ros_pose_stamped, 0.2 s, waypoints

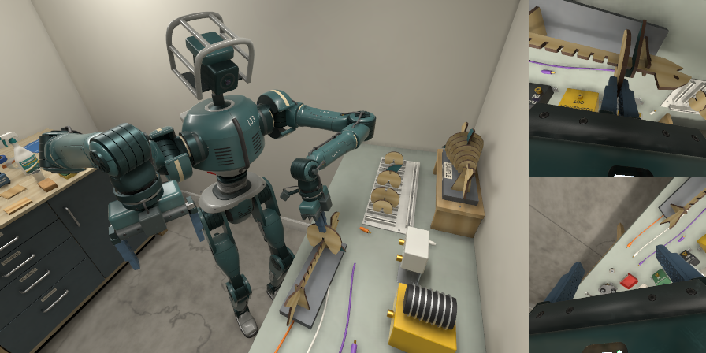R 474 -339 433, 0 0 -100, 12 99 0, 110. L 443 80 176, 24 11 -96, -43 90 0, 5. Base. Camera 879 -341 811, -71 40 -58, 55 82 -12
right_pose: {position: {x: 0.4739, y: -0.3389, z: 0.4331}, orientation: {x: 0.062, y: 0.998, z: 0.000, w: 0.001}}
right_gripper: {position: 0.1100}
left_pose: {position: {x: 0.4427, y: 0.0799, z: 0.1762}, orientation: {x: -0.218, y: 0.967, z: 0.028, w: 0.130}}
left_gripper: {position: 0.0047}
base: {forward: 0.0000, left: 0.0000, turn_left: 0.000}

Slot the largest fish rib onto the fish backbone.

right_pose: {position: {x: 0.4739, y: -0.3388, z: 0.4331}, orientation: {x: 0.062, y: 0.998, z: 0.000, w: 0.001}}
left_pose: {position: {x: 0.4429, y: 0.0807, z: 0.1712}, orientation: {x: -0.217, y: 0.967, z: 0.028, w: 0.130}}
left_gripper: {position: 0.0000}
base: {forward: 0.0001, left: 0.0000, turn_left: 0.000}
